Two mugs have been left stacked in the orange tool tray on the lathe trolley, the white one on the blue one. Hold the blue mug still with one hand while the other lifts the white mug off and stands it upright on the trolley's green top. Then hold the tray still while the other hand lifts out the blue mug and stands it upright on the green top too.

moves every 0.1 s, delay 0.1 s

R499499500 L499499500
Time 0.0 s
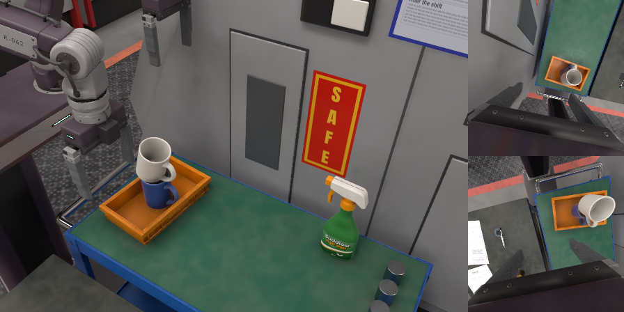C540 R438652413500600500553500585110e377574427 L464625492500600500447500415110e403561510

R498501500 L498501500
R498506500e500507500 L498506500e500507500
R498513500e500514500 L498513500e500515500
R499519500e500520500 L498519500e500520500
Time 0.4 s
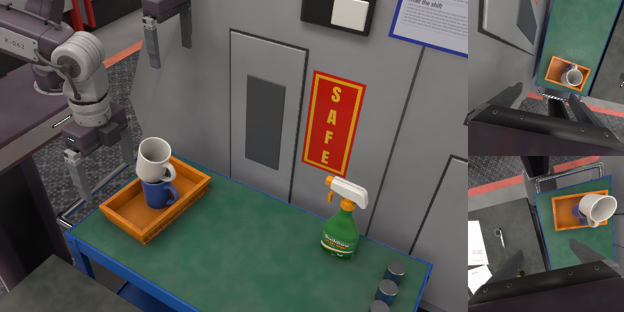C540 R438655413500600500553500585110e377577427 L464628492500600500447500415110e403564510

R499524500e501521500 L499524500e500521500
R499526500e501521500 L499525500e500521500
R499521500e500520500 L499521500e500520500
R499518501e499519500 L498518500e499520500
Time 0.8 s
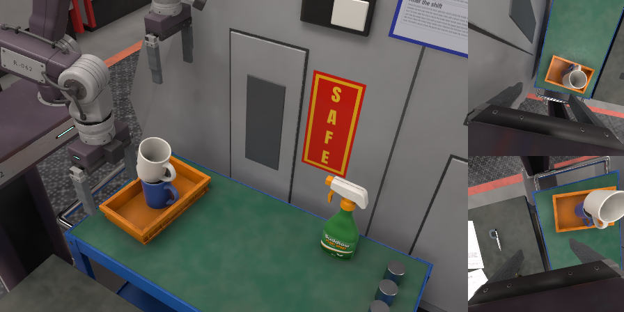C540 R438666413500600500553500585110e377586427 L464639492500600500447500415110e403573510

R498518501e499520500 L498518500e499520500
R498519500e500521500 L498519500e500521500
R499519500e500521500 L499520500e500521500
R499519500e500521500 L499519500e500521500
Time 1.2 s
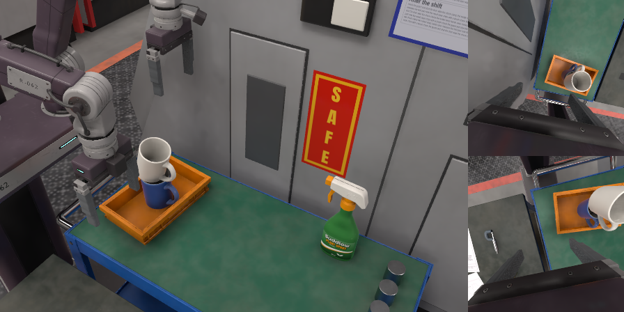C540 R438674413500600500553500585110e377595427 L464647492500600500447500415110e403582510

R499521500e500521500 L499520500e500521500
R499520500e500521500 L498520500e500521500
R498519500e500521500 L498519500e500521500
R498517500e499521500 L499517500e500521500
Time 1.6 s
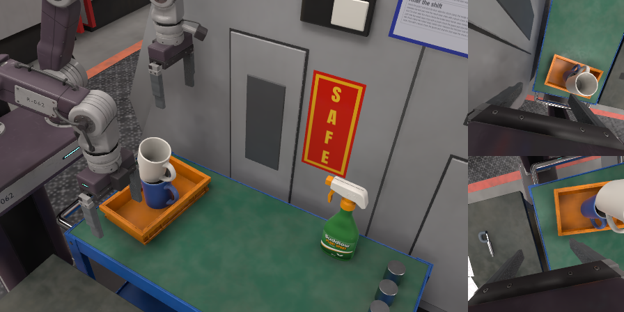C540 R438682413500600500553500585110e377602427 L464655492500600500447500415110e403589510

R499514500e499520500 L499513500e501521500
R499507500e500513500 L499507500e500513500
hold
hold
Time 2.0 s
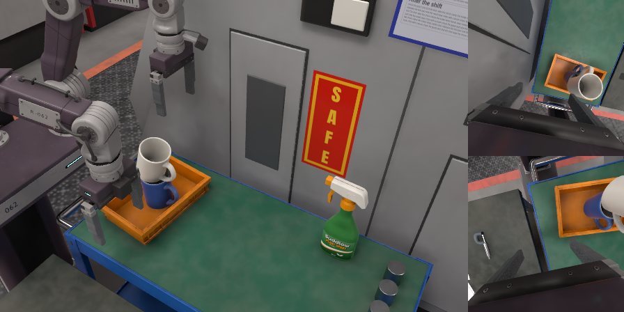C540 R438687413500600500553500585110e376609427 L464660492500600500447500415110e403597510

hold
hold
R499497503501505500500 L493508501
R499493506503510500500 L487517502
